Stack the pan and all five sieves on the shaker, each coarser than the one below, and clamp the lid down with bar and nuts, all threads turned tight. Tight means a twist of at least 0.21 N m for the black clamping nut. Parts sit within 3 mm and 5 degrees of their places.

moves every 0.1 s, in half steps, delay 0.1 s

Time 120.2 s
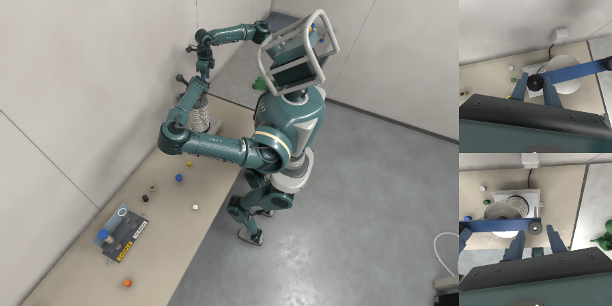C555 R477695501500600500526500597044e542650537 L456700461466585540577500564031e463645366

hold
hold
hold
L500500500500500500514
hold
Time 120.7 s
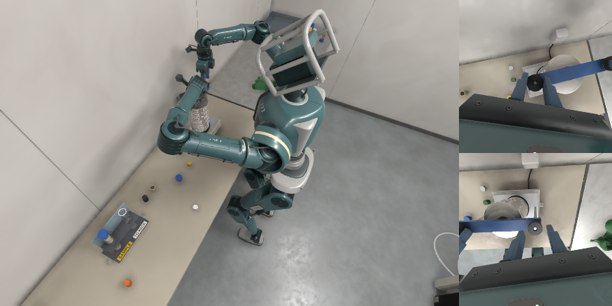C555 R477695501500600500526500597044e542650537 L456700461466585540577500564032e463645366

hold
hold
L500500500499500498500
L501498497494496494500
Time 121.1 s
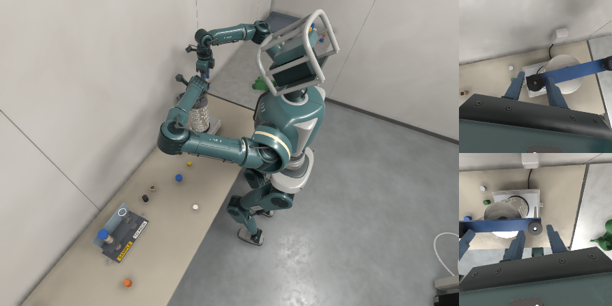C555 R477695501500600500526500597044e542650537 L456700461467585540577500564045e463645366

L501496497490494490500
L502492499485490485500
L501492497481486481500
L501490497480486479500
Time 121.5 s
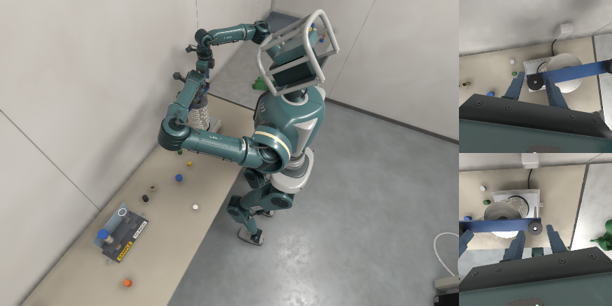C555 R477695501500600500526500597044e542650537 L457699461473591530573499569045e463644369

L501490497480486479500
L503488496479486477500
L504488498479486477500
L504488498480486479500
